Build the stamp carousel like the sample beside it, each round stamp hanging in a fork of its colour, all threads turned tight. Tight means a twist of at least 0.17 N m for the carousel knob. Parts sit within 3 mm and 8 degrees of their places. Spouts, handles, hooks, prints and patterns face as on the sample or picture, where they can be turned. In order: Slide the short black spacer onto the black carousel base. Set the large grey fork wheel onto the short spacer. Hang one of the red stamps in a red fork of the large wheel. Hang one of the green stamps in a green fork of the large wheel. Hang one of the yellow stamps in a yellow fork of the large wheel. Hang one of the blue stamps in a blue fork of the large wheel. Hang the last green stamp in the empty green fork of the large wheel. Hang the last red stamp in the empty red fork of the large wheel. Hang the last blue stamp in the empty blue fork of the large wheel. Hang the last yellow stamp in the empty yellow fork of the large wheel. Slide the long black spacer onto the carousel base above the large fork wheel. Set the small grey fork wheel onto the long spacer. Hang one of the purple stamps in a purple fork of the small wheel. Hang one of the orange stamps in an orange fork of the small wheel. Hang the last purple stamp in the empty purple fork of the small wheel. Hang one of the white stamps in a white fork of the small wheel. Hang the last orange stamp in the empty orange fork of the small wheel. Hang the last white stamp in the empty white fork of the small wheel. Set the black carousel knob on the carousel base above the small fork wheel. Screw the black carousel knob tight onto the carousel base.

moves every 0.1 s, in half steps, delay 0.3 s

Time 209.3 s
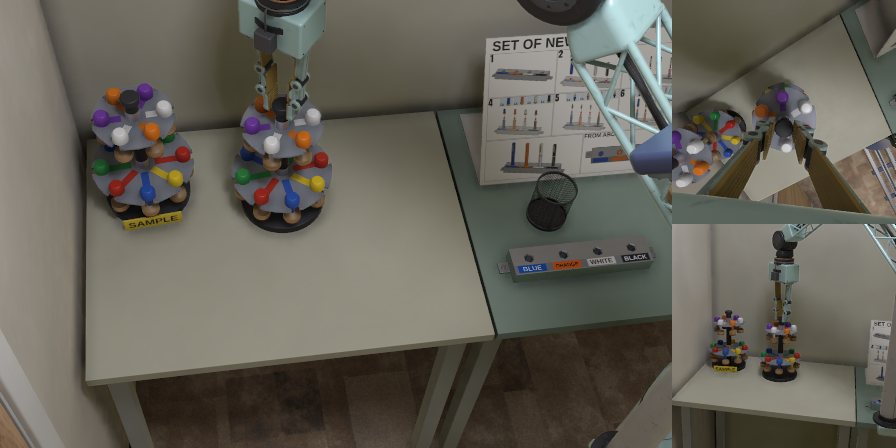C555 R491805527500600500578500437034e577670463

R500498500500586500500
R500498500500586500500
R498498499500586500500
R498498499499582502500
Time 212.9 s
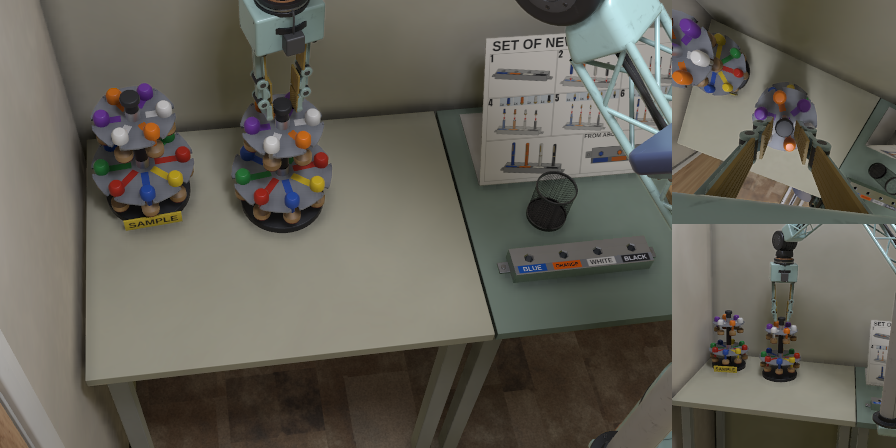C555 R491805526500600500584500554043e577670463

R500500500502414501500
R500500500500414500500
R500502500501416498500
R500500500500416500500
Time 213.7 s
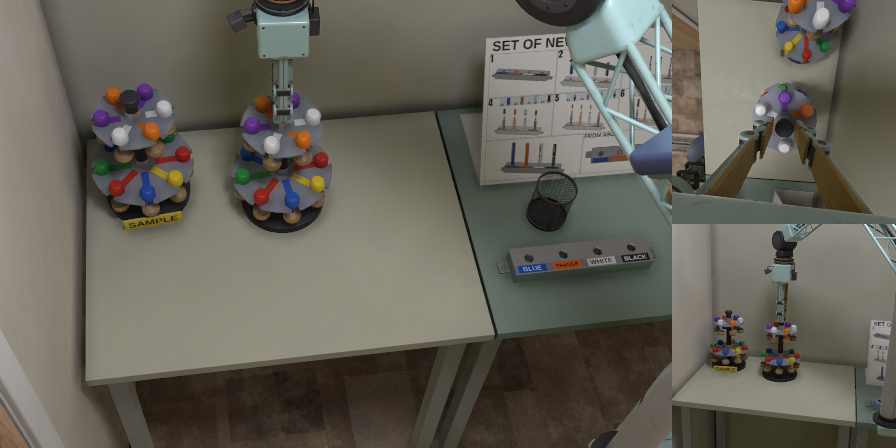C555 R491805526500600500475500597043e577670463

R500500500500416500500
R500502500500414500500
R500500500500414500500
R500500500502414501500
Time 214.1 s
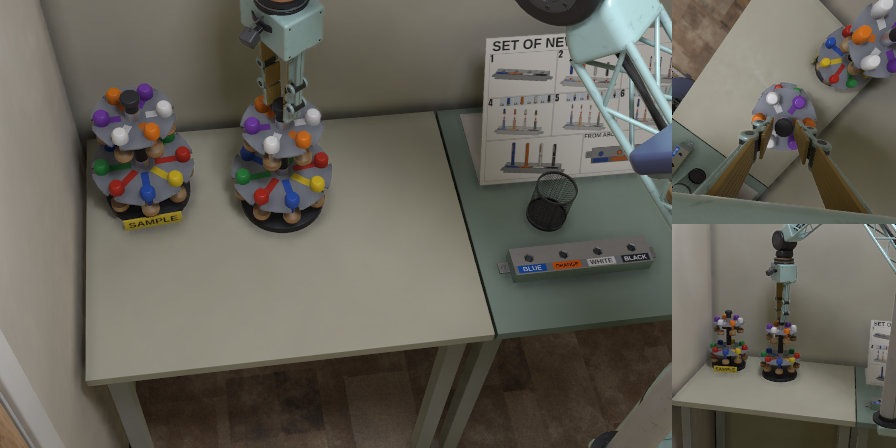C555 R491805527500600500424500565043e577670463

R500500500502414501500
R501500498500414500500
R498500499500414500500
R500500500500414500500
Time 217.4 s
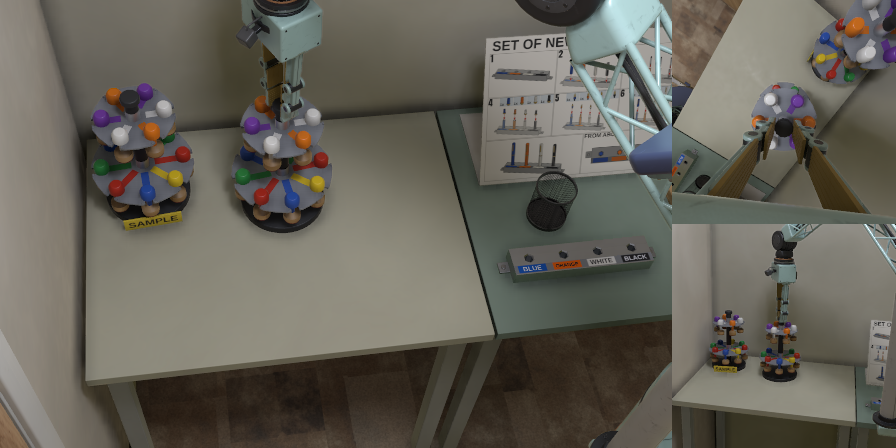C555 R491805526500600500448500585034e577670463

R500500500500586500500
R500498500500586500500
R500498500500586500500
R500498500500584500500
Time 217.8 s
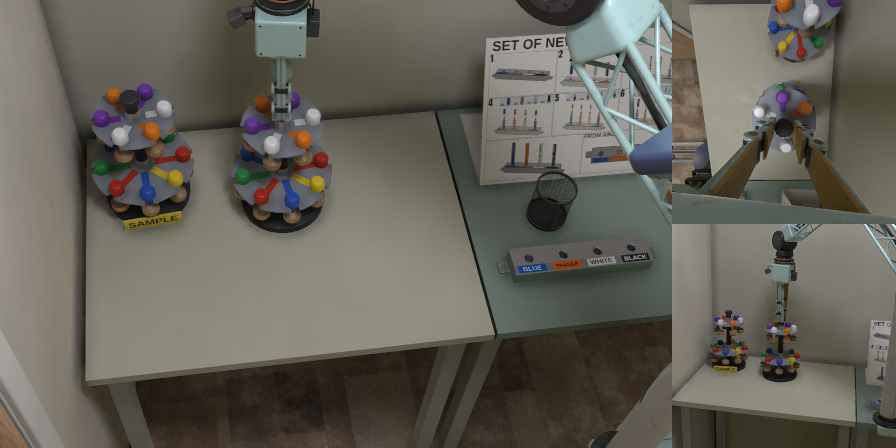C555 R491805526500600500515500599034e577670463

R500498500500584500500
R500498500500586500500
R500498500500586500500
R500498500499586502500
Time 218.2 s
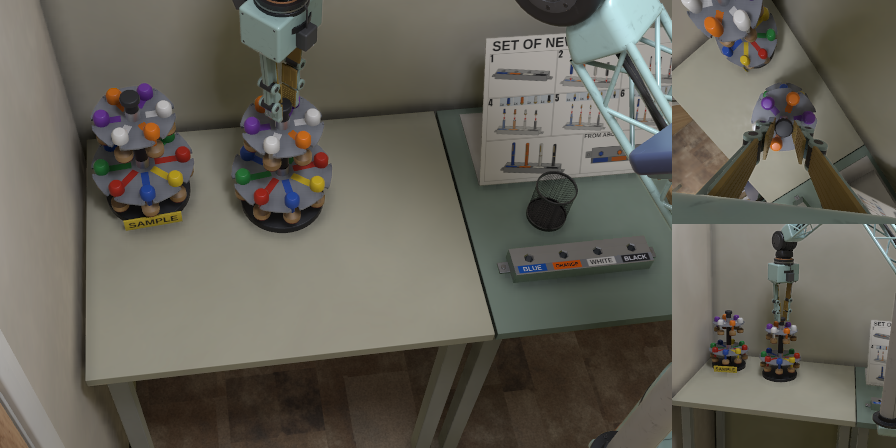C555 R491805526500600500564500577034e577670463

R500498500500586500500
R500498500500586500500
R500498500500586500500
R500498500499586502500
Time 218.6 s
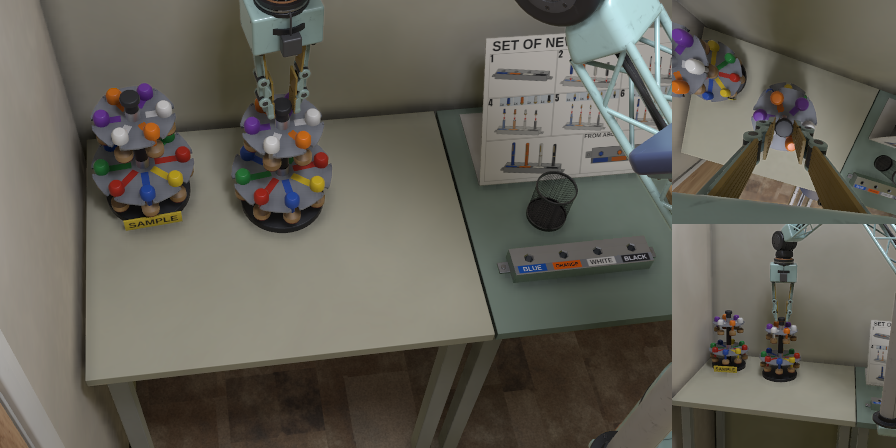C555 R491805527500600500598500518034e577670463

R500498500500586500500
R500498500500586500500
R500498500500586500500
R500498500499586502500
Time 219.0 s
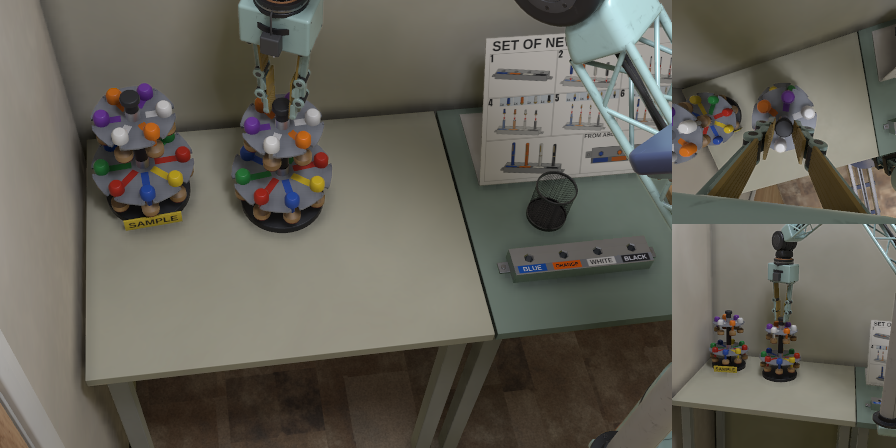C555 R491805527500600500590500457034e577670463

R500498500500586500500
R500498500500584500500
R500498500500584500500
R500498500500586500500
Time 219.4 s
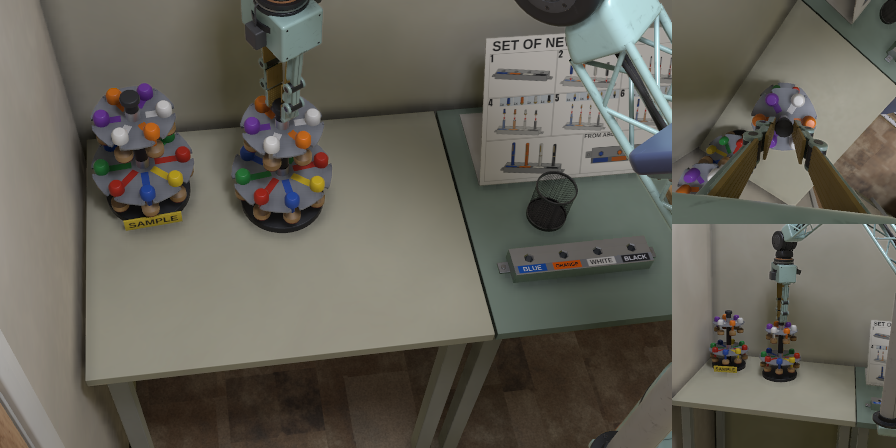C555 R491805527500600500555500416034e577670463

R500498500500584500500
R500498500500568500500
R500498500500546500500
R500498500500524500500
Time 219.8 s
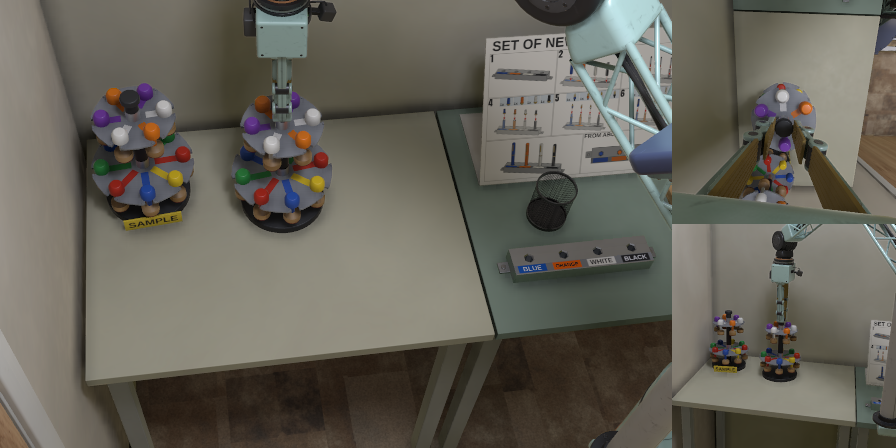C555 R491805527500600500488500401034e577670463

hold
hold
hold
hold
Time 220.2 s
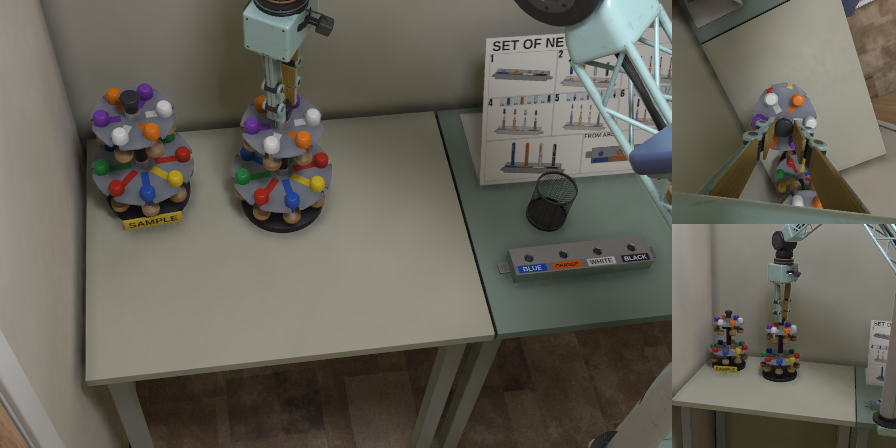C555 R491805527500600500460500408034e577670463

R500496500
hold
hold
R500496500500500500509
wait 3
R500502500500492500500
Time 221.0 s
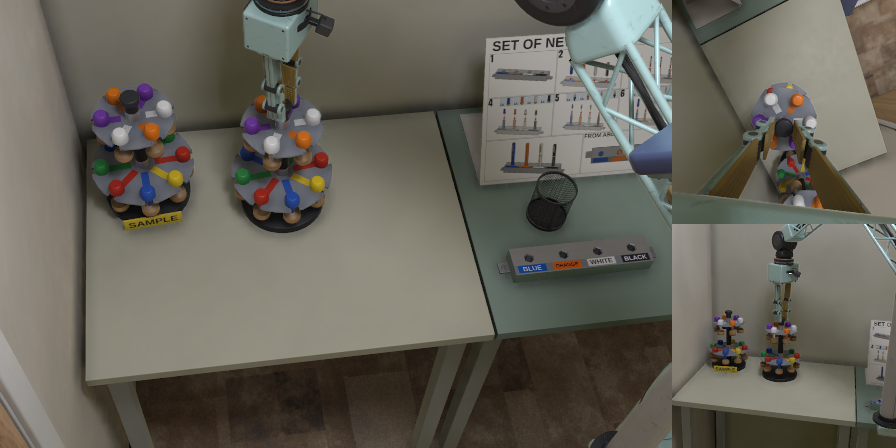C555 R491805527500600500460500408037e577670463

R500502500500476500500
R500502500500454500500
R500502500500434500500
R500500500500420500500
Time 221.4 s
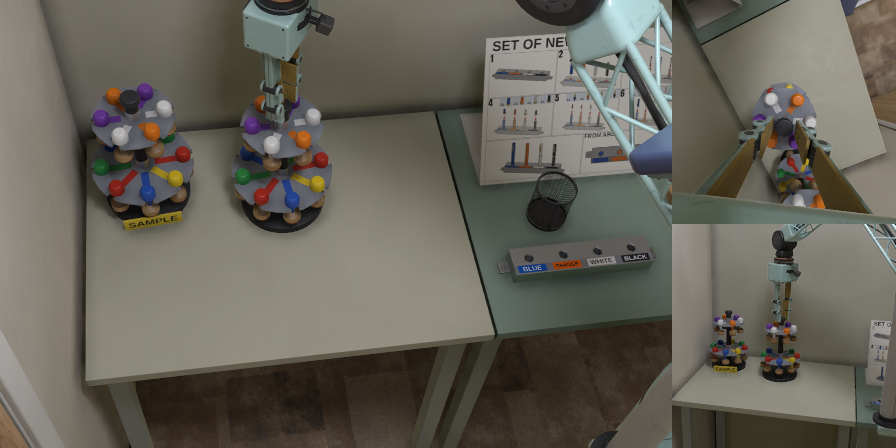C555 R491804527500600500464500407044e577670463

R500500500500414500500
R500500500500414500500
R500500500500414500500
R500500500500414500500
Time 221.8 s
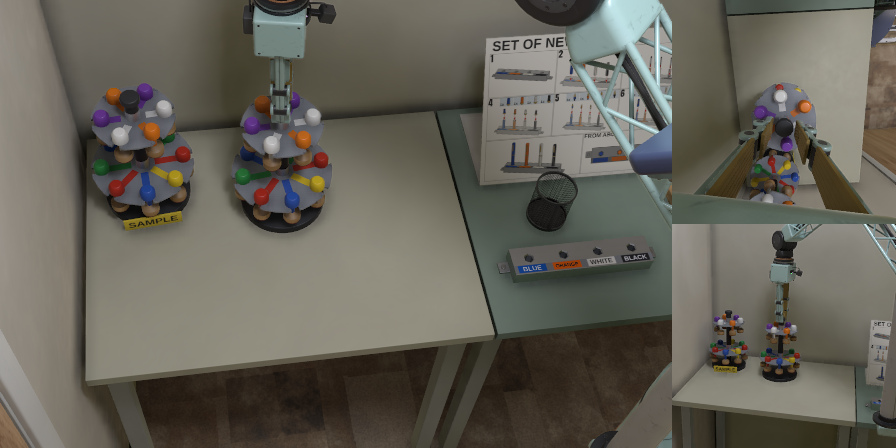C555 R491805527500600500504500400044e577670463

R500500500500414500500
R500500500500414500500
R500500500500414500500
R500500500500416500500
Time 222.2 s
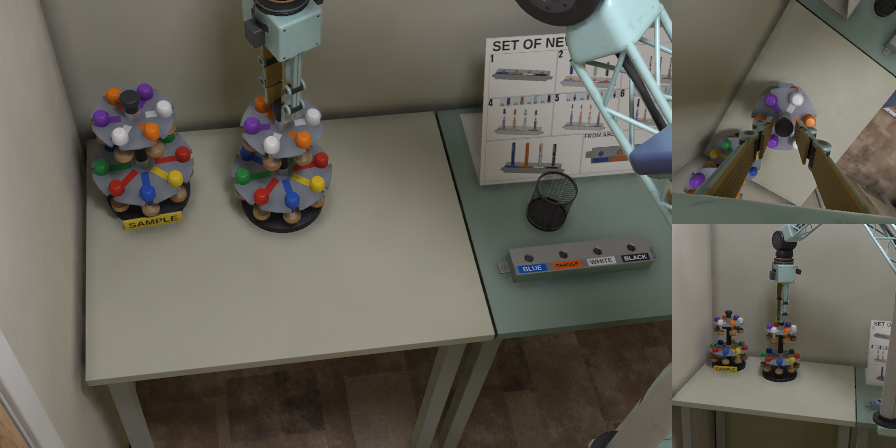C555 R491805527500600500568500427044e577670463

R500500500500414500500
R501500498500414500500
R500500500500414500500
R500500500500416500500
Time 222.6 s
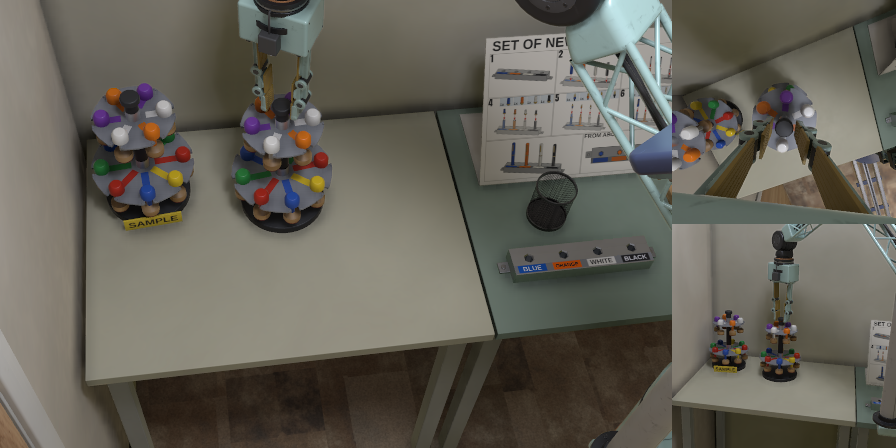C555 R491805527500600500596500472044e577670463

R500500500500416500500
R500500500500416500500
R500500500500414500500
R500500500500414500500
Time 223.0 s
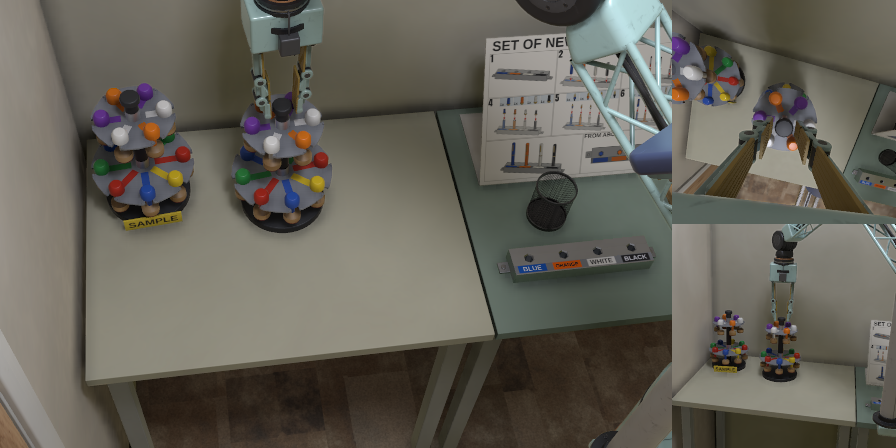C555 R491805527500600500591500541044e577670463

R500500500500414500500
R500500500500414500500
R500500500500414500500
R500500500500414500500
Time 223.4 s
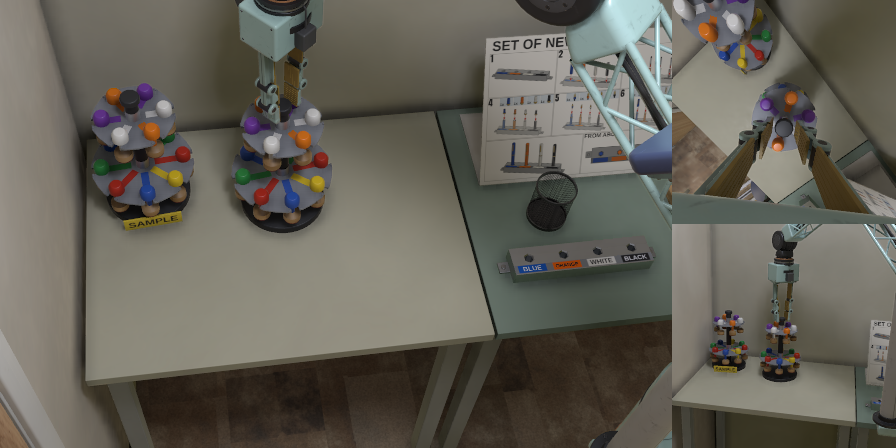C555 R491805527500600500551500586044e577670463

R500500500500414500500
R500500500500416500500
R500500500500416500500
R500500500502414501500
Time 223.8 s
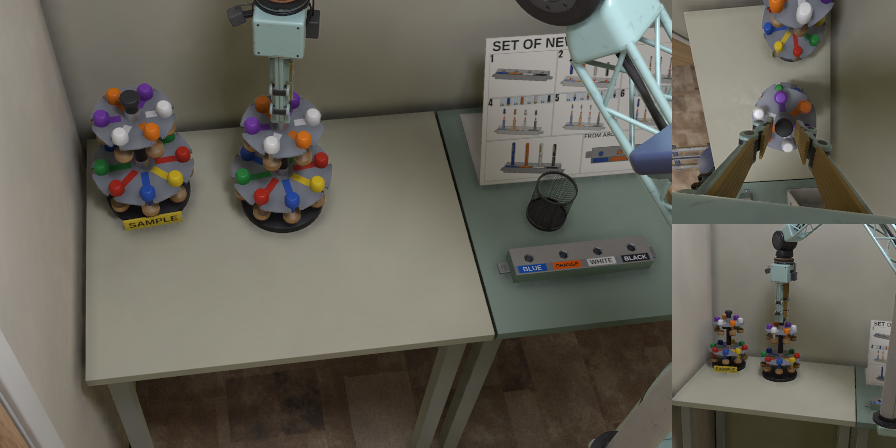C555 R491805527500600500498500600044e577670463

R498500499502414501500
R500498500500414500500
R500500500500414500500
R500502500500414500500
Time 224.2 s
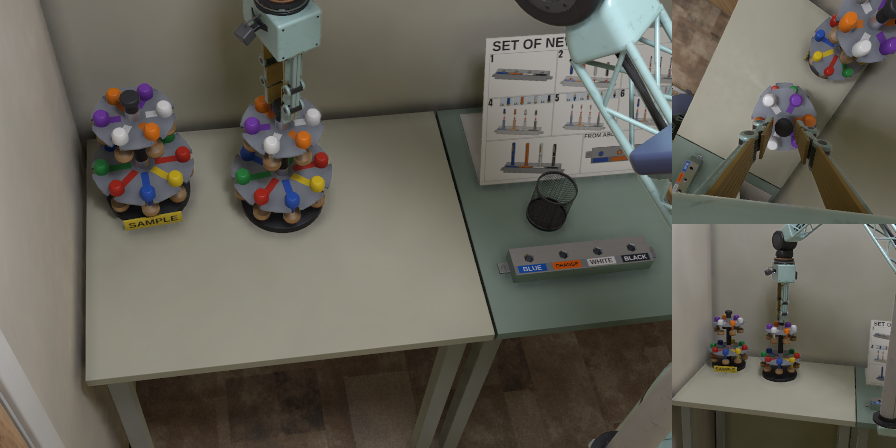C555 R491805527500600500434500575044e577670463

R501500498500416500500
R500500500500416500500
R500500500500414500500
R500500500500414500500
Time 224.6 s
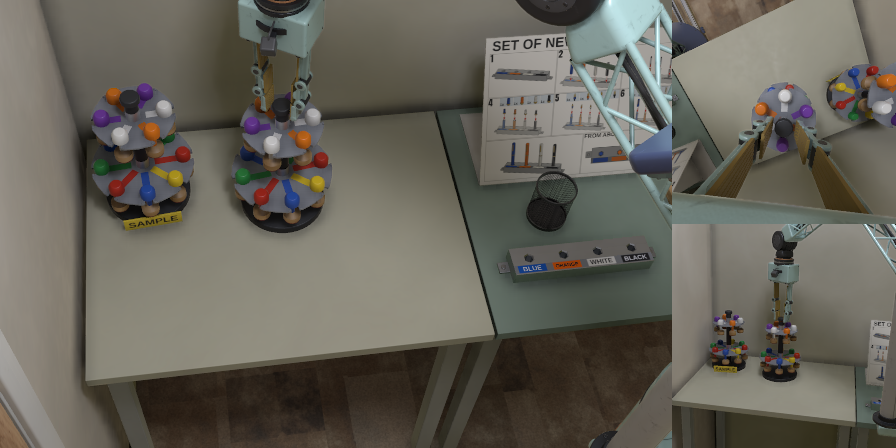C555 R491805526500600500403500523044e577670463

R500500500500414500500
R500500500500424500500
R500500500500444500500
R500500500500466500500
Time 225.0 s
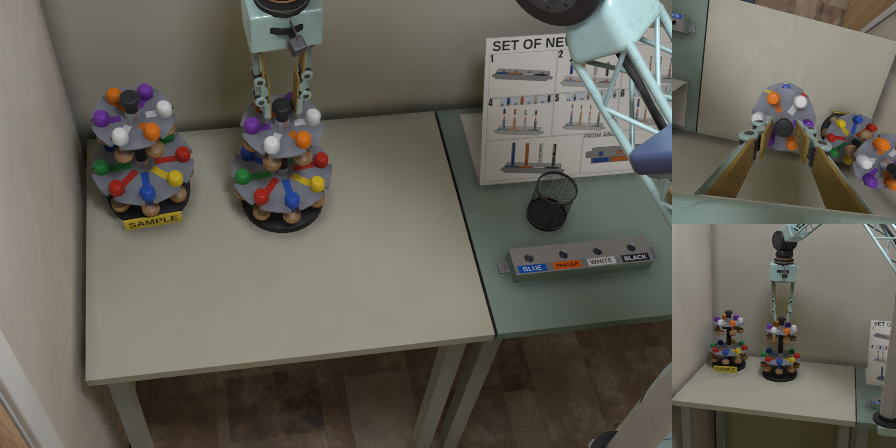C555 R491805526500600500407500462044e577670463

hold
R500500500500496500500
hold
R500500500500500500490
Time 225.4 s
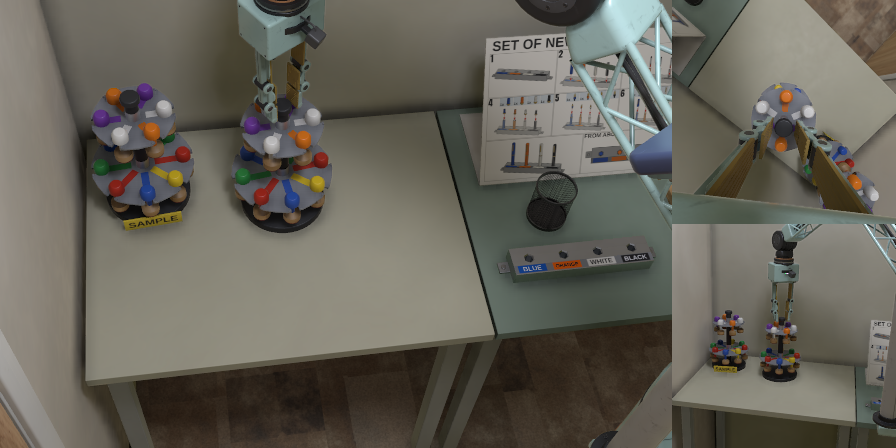C555 R491805526500600500427500431044e577670463

hold
hold
hold
R500498500500502500497
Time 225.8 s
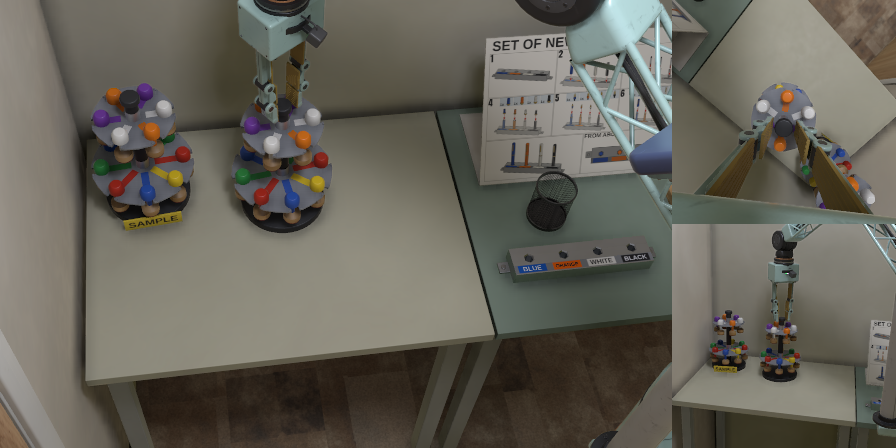C555 R491805526500600500428500431044e577670463

hold
hold
R500498500500514500500
R500498500500534500500
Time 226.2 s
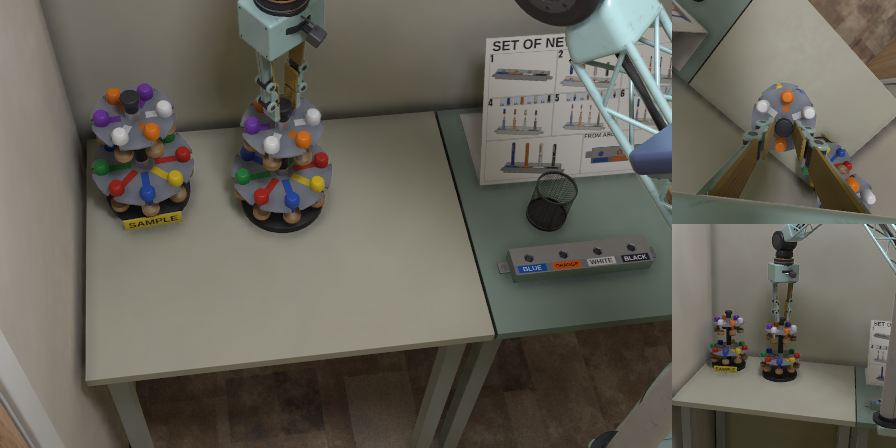C555 R491805526500600500427500432034e577670463

R500498500500558500500
R500498500500576500500
R500498500500584500500
R500498500500586500500
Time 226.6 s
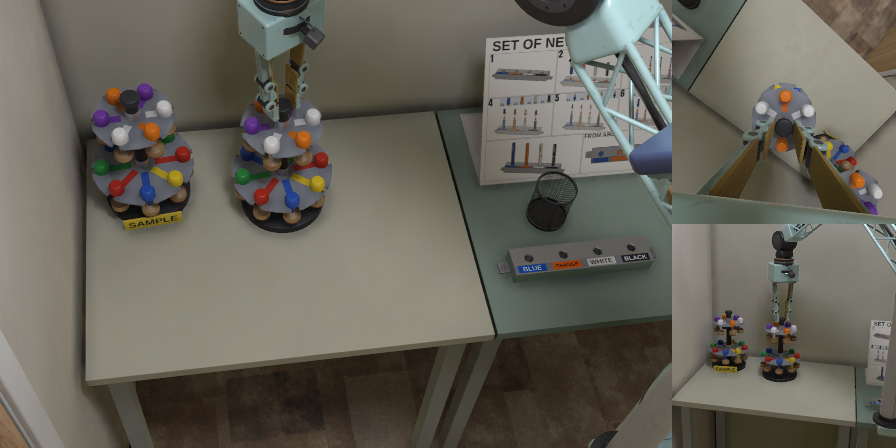C555 R491805526500600500420500440034e577670463

R500498500500586500500
R500498500500586500500
R500498500500586500500
R500498500500586500500
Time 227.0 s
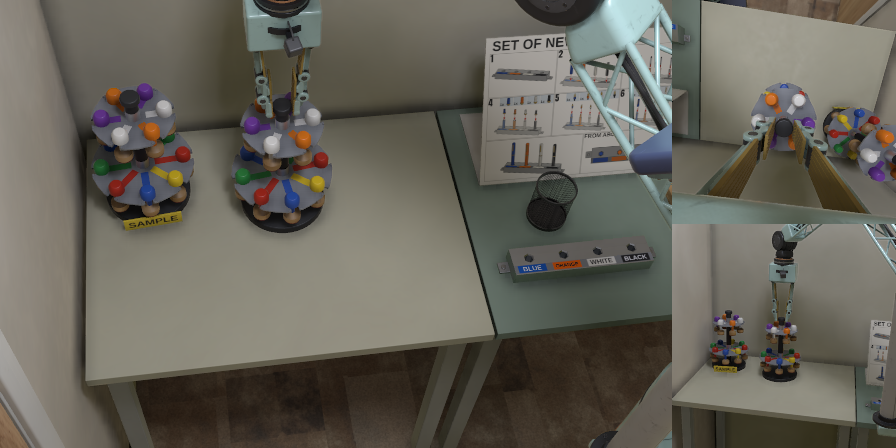C555 R491805526500600500400500501034e577670463

R500498500500586500500
R500498500500584500500
R500498500500586500500
R500498500500586500500
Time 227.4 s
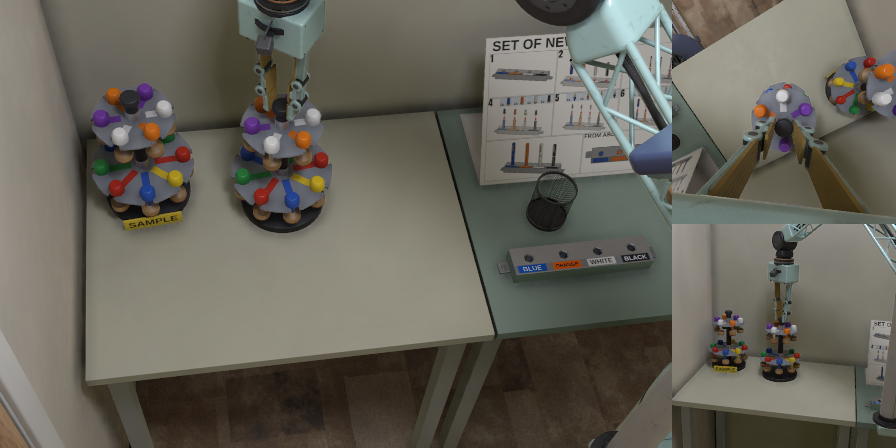C555 R491805526500600500415500553034e577670463

R500498500500586500500
R500498500500586500500
R500498500500588500500
R500498500500590500500
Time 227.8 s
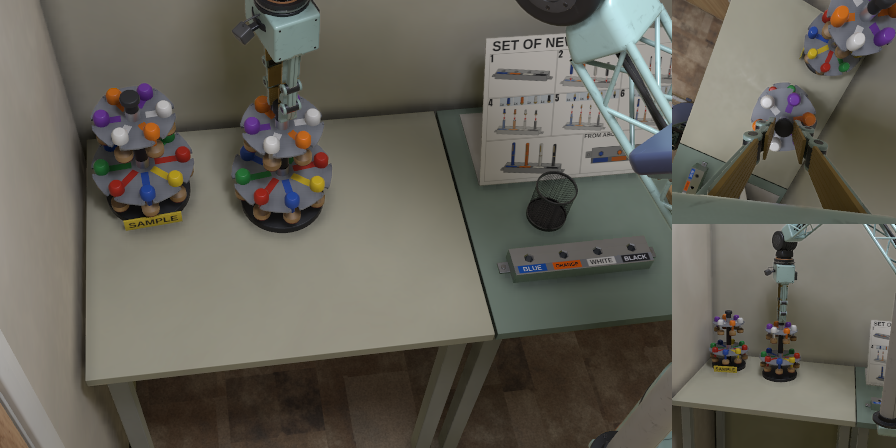C555 R491805527500600500461500592035e577670463

R500498500500590500500
R500498500500590500500
R500498500500588500500
R500498500500588500500
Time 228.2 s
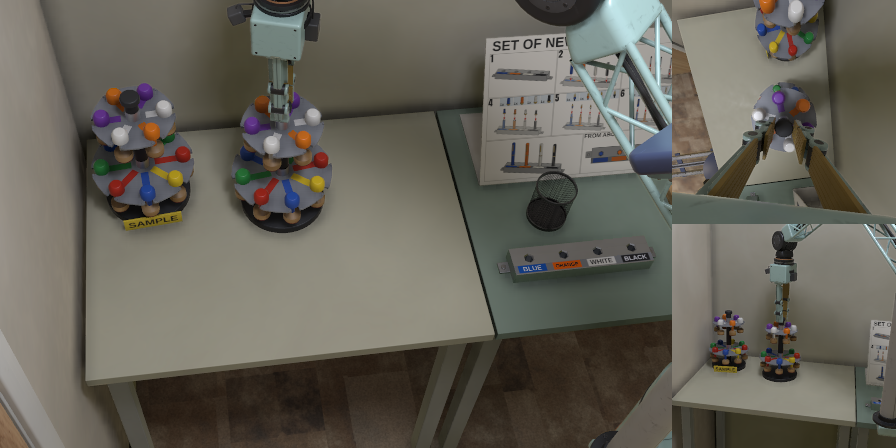C555 R491805527500600500521500598035e577670463

R500498500499588502500
R500498500499588502500
R501498498500588500500
R500498500500590500500
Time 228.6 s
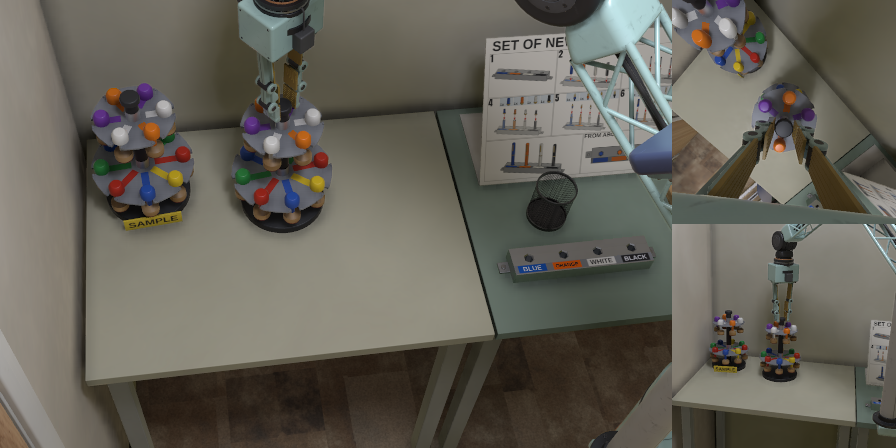C555 R491805527500600501574500567035e577670463

R500498500500588500500
R500498500499588502500
R498498499497588500500
R500498500500590500500
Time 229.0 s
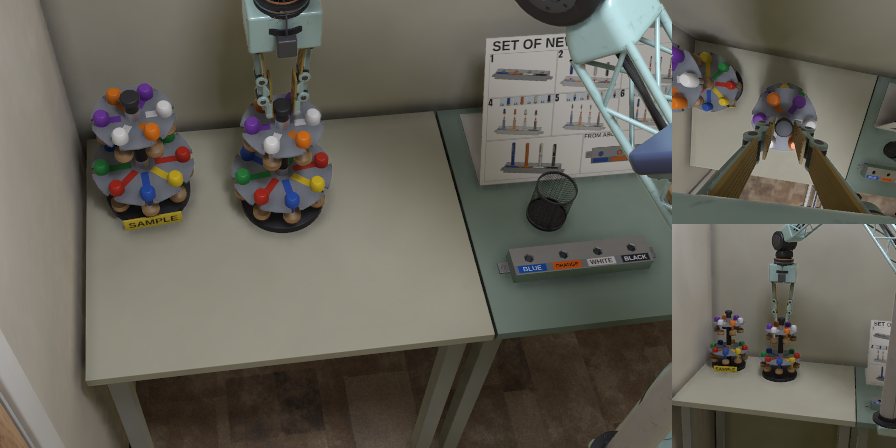C555 R491805527500600501600500503035e577670463

R500498500500590500500
R500498500500588500500
R500496500500588500500
R500498500500588500500
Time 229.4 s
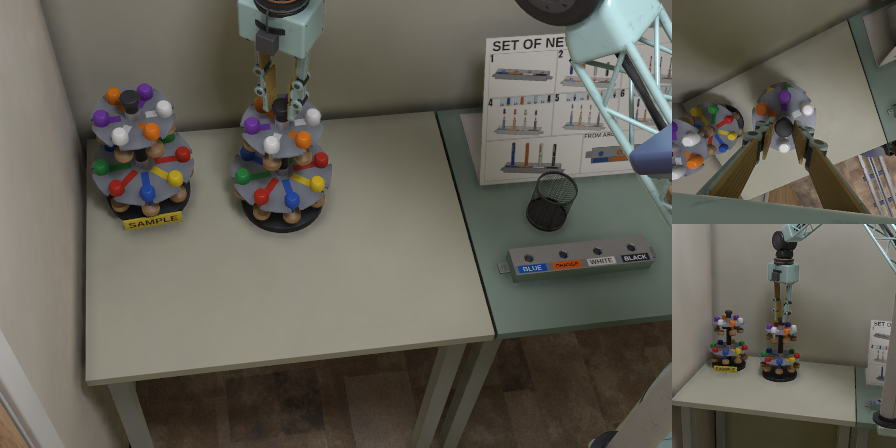C555 R491805527500600500583500444035e577670463

R500498500500588500500
R500498500500588500500
R500498500500588500500
R500498500500586500500
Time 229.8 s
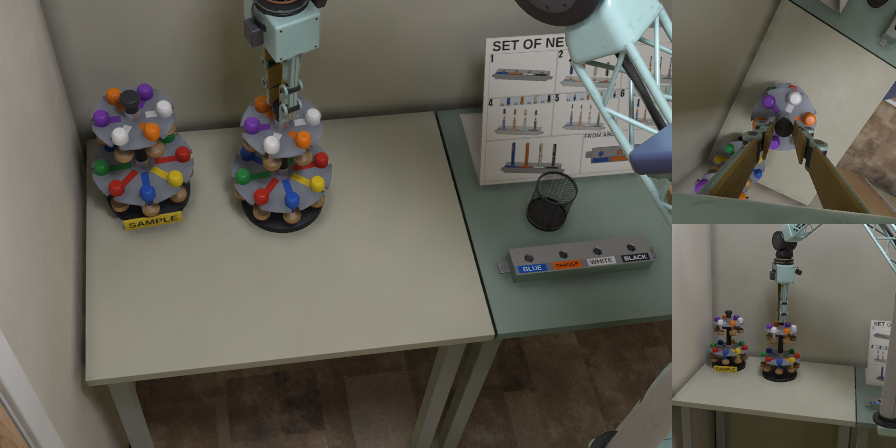C555 R491805526500600500542500409035e577670463

R500498500500570500500
R500498500500550500500
R500496500500528500500
hold
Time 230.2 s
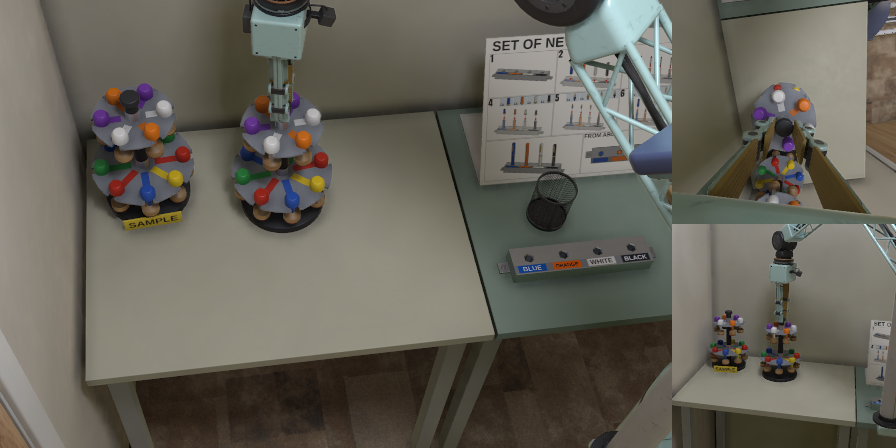C555 R491805527500600500476500403035e576670463

hold
hold
hold
hold
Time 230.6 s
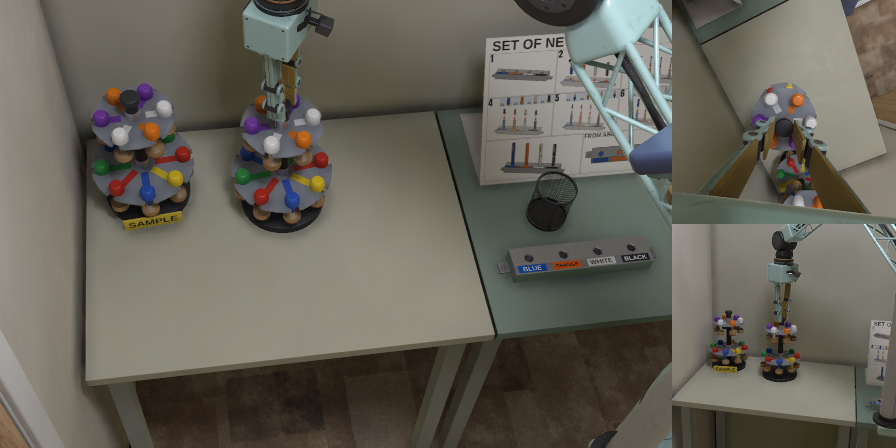C555 R491805527500600500460500408034e577670463

hold
hold
R500496500500500500493
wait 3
R500496500500502500500
R500496500500506500500
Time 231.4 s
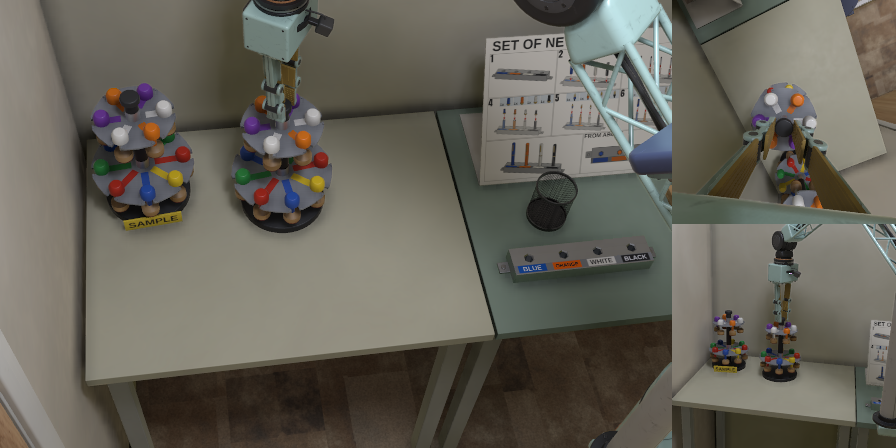C555 R491805527500600500460500408034e576670463

R500496500500508500500
hold
hold
R501494498500506500516
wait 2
R500496500
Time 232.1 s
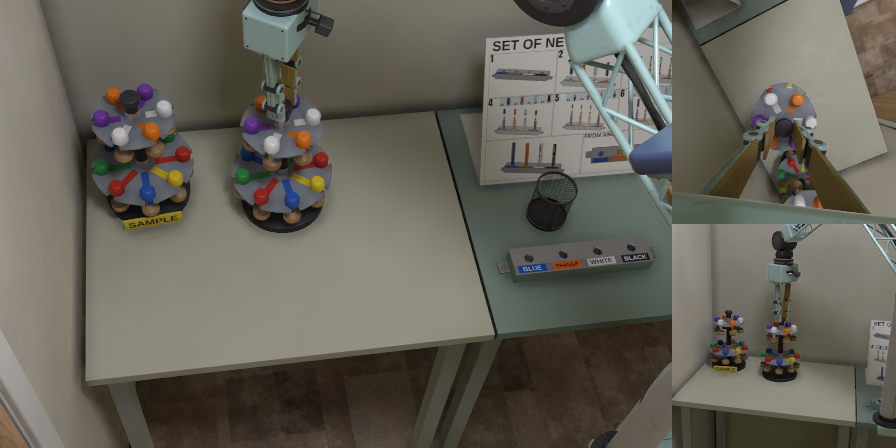C555 R491805527500600500459500409034e576670463

hold
R500504500500502500500
R500498500
R500482500
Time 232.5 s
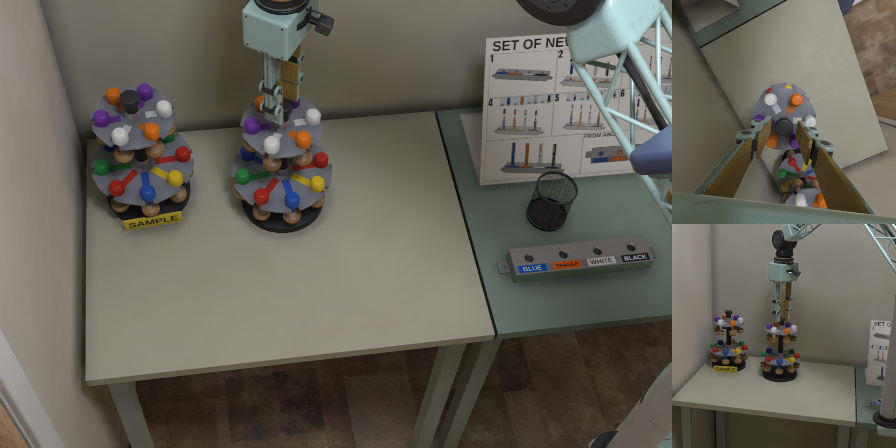C555 R491804526500600500458500409050e577670463

R501464498
R502448494500498500500
R501444486500494500510
R502456471500486500500
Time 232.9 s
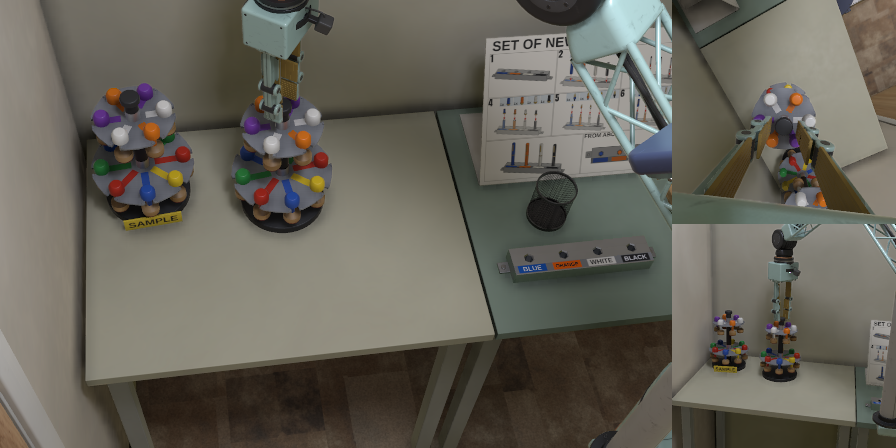C555 R491802527500600500457500410050e577669463

R505470458500478500500
R509480443500470500500
R512482436498466499500
R512480433498466499500
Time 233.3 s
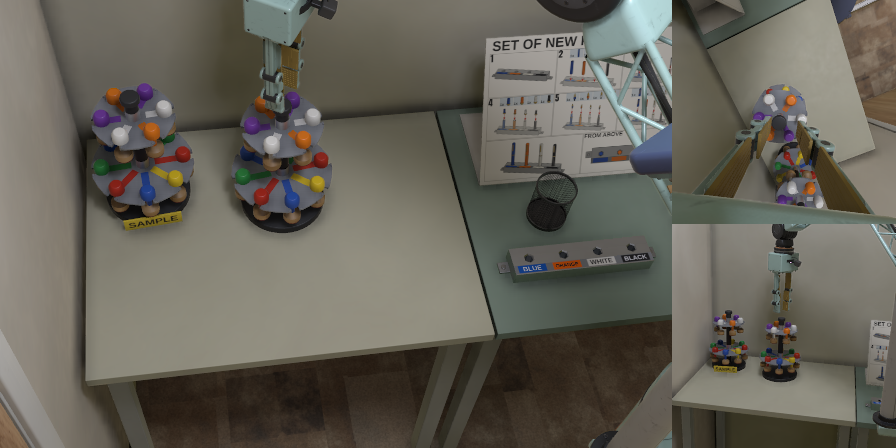C555 R491792521499600500466500406061e581663457

R508484442498470499500
R506488457498478499500
R505490471498486499500
R501496486498492499500
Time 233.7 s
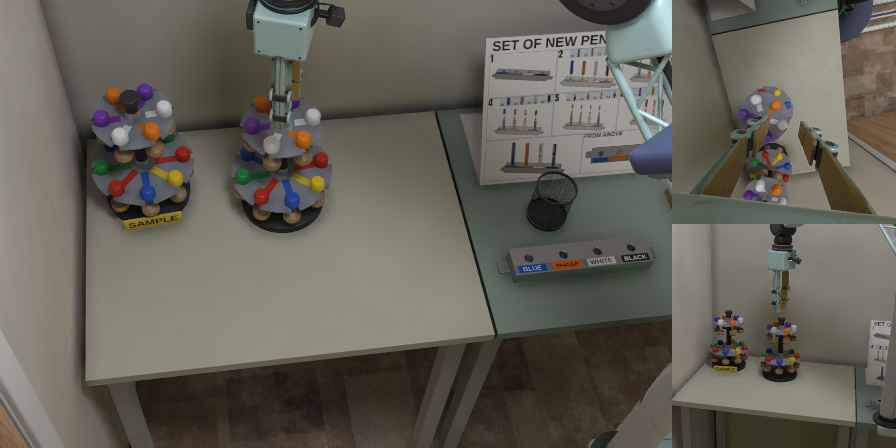C555 R494788508499600501489501401060e585656449

R501500496
hold
hold
hold
